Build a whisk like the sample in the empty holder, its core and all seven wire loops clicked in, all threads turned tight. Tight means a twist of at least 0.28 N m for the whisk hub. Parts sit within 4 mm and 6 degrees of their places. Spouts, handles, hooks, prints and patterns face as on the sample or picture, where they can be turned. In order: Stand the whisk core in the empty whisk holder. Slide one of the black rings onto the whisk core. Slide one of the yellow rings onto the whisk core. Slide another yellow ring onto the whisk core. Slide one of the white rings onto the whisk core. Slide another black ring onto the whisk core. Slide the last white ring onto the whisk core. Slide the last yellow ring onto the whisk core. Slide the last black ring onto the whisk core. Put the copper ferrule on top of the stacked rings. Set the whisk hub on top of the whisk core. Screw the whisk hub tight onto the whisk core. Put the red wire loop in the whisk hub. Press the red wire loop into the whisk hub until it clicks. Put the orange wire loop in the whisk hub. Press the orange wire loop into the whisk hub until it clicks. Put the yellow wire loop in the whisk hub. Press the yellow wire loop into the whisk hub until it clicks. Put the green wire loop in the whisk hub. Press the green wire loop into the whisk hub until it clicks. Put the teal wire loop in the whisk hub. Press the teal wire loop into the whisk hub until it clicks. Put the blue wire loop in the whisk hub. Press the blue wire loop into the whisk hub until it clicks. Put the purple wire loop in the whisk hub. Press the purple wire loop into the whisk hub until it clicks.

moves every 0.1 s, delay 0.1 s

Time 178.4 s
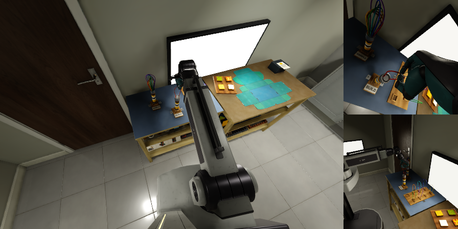C557 R511655407508599486476515596000t518539604i519555603m507533579r492530571l482531563e522605364

Rt500499500i500501500r500500499
Rt500499500i500501500r500500499
Rt500498500i499502500
Rt500495501i499505501m500500501r500500501l500500501
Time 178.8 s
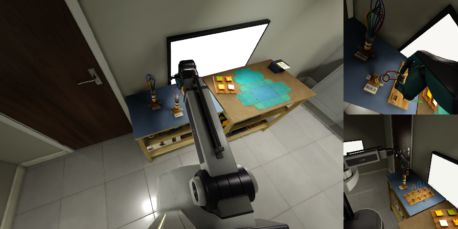C557 R511655407508599486476515596000t518538604i519557603m507533579r492530571l483531564e522605364

Rt500496501i499505501m500501503r499501503l500500502
Rt500498500
Rm499502504r499501503l500501502
R501498501r500501503l500501502
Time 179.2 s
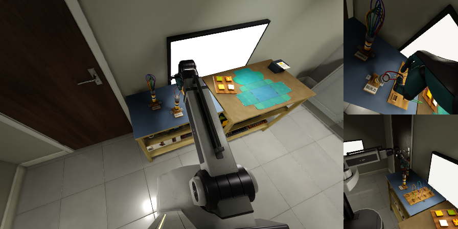C557 R511655407508599486476515596000t518534604i518561604m507535582r491531575l482532566e522605364

R501495501m500501503l500501502
R500494501m500501503r500500502l500500504
R500495502l500500504
R499497506m500501502r500500501
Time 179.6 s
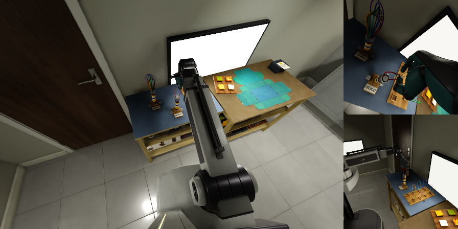C557 R511653407508599486476515596000t518534604i518562604m506536585r491531578l482532569e522603365

R497499511
R496502510
R498504506
R500506503
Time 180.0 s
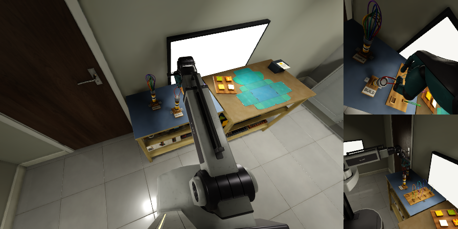C557 R509653411508599486476515596000t518534604i518562604m506536586r491531578l482532570e521603368

R501507501
R501507501
R501507501
R501507501
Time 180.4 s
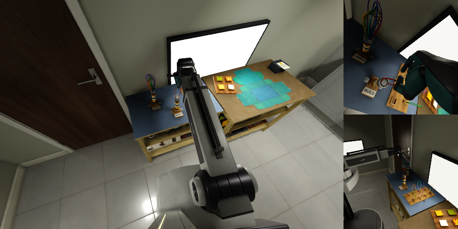C557 R509655411508599486476515596000t517536602i518562604m506536586r491531578l482532570e521605369

Rt500498503
hold
R501504500t500497503
hold
Rt501497503
R501505500t501497503
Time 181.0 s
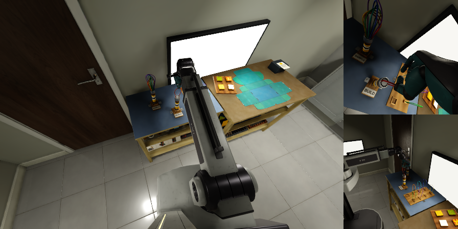C557 R509656411508599486476516596000t517535603i518562604m506536586r491531578l482532570e521605369

R501507500t501496503
R501508500t501496504
R502510500
R502511500
R502513500
R502513499t501496505
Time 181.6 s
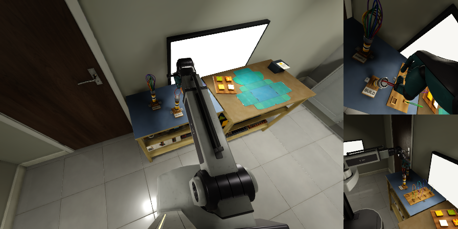C556 R509656412508599485476517596000t517535603i518562604m506536586r491531578l482532570e520605370

Rt501495505
hold
Rt502494505
Rt502494506
hold
R502513498
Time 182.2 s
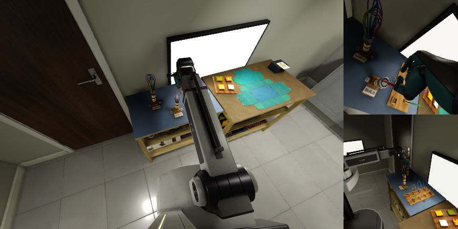C556 R509656412508598484476517596000t517535603i518562604m506536586r491531578l482532570e520605371

Rt501494506
R502514498t501493506
R502515498
hold
R503515498
Rt502492506
hold
Rt502492507
hold
R502513497
R502510497
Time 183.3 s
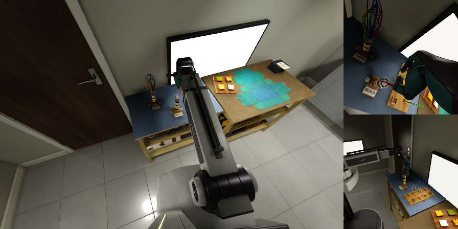C556 R509656412508598484476518595000t518535604i518562604m506536586r491531578l482532570e520605371

R503506497
R503502497
R502498497t500490505
R502495497
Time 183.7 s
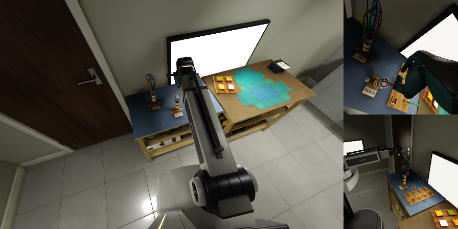C557 R509655412508598485476517596000t519535606i518562604m506536586r491531578l482532570e520604369

R502493498t499492502
R502493499t499495500
R501494500t499501497
Rt499506496
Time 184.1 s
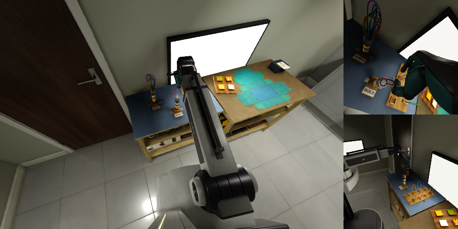C557 R509652411508599486476515596008t518526609i518562604m506536586r491531578l482532570e521602368

Rt499507496
hold
hold
R501501501
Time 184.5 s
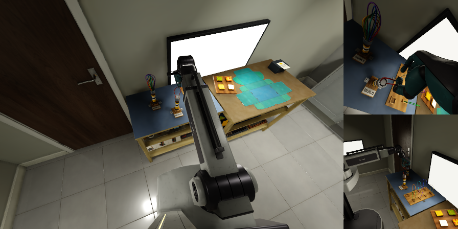C557 R509652411508599486476515596001t517533604i518562604m506536586r491531578l482532570e521602368

R501502501
R500502501
hold
R500503501
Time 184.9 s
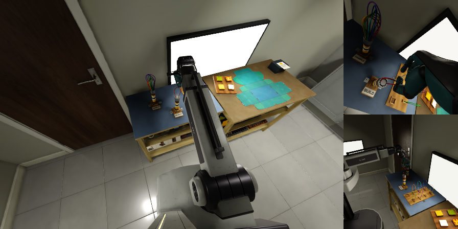C557 R509652411508599486476515596001t517534604i518562604m506536586r491531578l482532570e521602368

R501505501
R501507501
R501508500
R501508500
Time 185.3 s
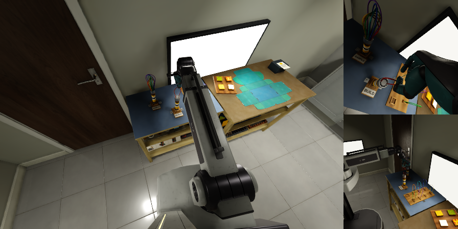C557 R509655411508599486476515596000t517534604i518562604m506536586r491531578l482532570e521604368

R501509501t501500500
R501511501
R501513502
R501512502
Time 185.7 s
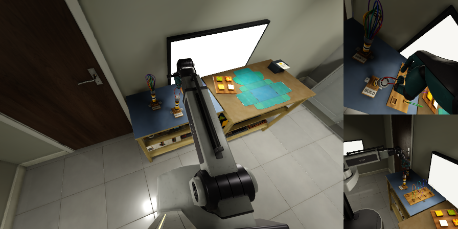C556 R509656411508599486476515596000t517536598i518562604m506536586r491531578l482532570e521606369

Rt501497506
Rt501496507
R500511503t501496508
Rt501496509
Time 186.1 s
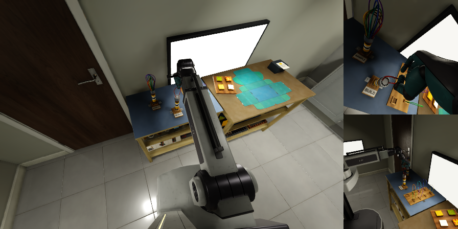C556 R509656412508599486476515596000t517536598i518562604m506536586r491531578l482532570e520606370

Rt501495510
R500513502
hold
R501514502t501494509
Rt501494510
Rt501493510
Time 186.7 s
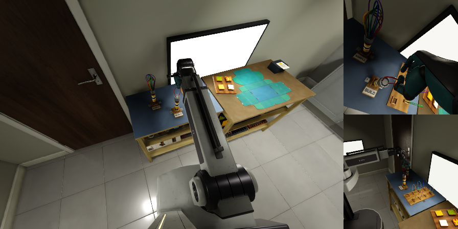C556 R509656412508599486476516596000t517535600i518562604m506536586r491531578l482532570e520606370

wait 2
R501511502t502493510
R501508502
R501505501
R501502500t501493509
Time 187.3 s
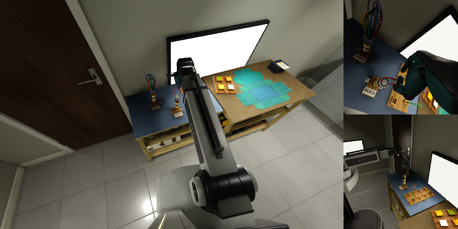C556 R509655412508599486476516596001t518533604i518562604m506536586r491531578l482532570e520605370

R501499499
R501497499
R501495498t500494504
R501494498t500495502
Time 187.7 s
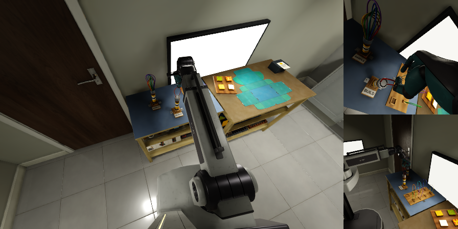C557 R509653411508599486476516596002t518532609i518562604m506536586r491531578l482532570e521603368

R501496500t500499498
Rt499504495
Rt499505494
hold
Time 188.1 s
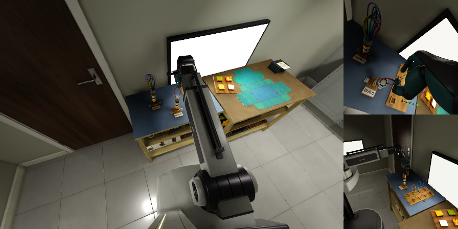C557 R509652411508599486476515596002t517532606i518562604m506536586r491531578l482532570e521602368

hold
R501502501
R501503501t500501500
hold
